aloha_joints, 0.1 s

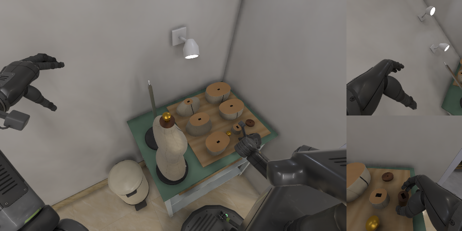R joints -20 11 10 130 -35 -100 123, 248 -451 759, 45 -32 -84, -57 -82 0, 50, tips 15 14 124, 24 79 126, 6 80 125, -10 40 66, -21 39 59. L joints 100 22 -30 50 87 -77 -29, 643 144 1316, 33 -47 -82, -47 67 -57, 96, tips 15 12 123, 21 -106 124, 4 -106 125, -13 -107 122, -28 -104 102. Torso joints 269. Base. Camera 164 170 1640, 44 -41 -80, -72 -70 -3
[1.744, 0.387, -0.522, 0.881, 1.519, -1.351, -0.502, 1.00, 0.015, 0.012, 0.123, 0.021, -0.106, 0.124, 0.004, -0.106, 0.125, -0.013, -0.107, 0.122, -0.028, -0.104, 0.102, -0.357, 0.186, 0.176, 2.263, -0.606, -1.742, 2.155, 0.52, 0.015, 0.014, 0.124, 0.024, 0.079, 0.126, 0.006, 0.080, 0.125, -0.010, 0.040, 0.066, -0.021, 0.039, 0.059, 0.269, 0.000, 0.000, 0.000]

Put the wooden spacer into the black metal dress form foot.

[1.745, 0.386, -0.522, 0.879, 1.519, -1.351, -0.503, 1.00, 0.015, 0.012, 0.123, 0.021, -0.106, 0.124, 0.004, -0.106, 0.125, -0.013, -0.107, 0.122, -0.028, -0.104, 0.102, -0.357, 0.186, 0.177, 2.263, -0.604, -1.742, 2.155, 0.52, 0.015, 0.016, 0.124, 0.024, 0.078, 0.126, 0.006, 0.078, 0.125, -0.010, 0.040, 0.066, -0.021, 0.039, 0.059, 0.269, 0.000, 0.000, 0.000]
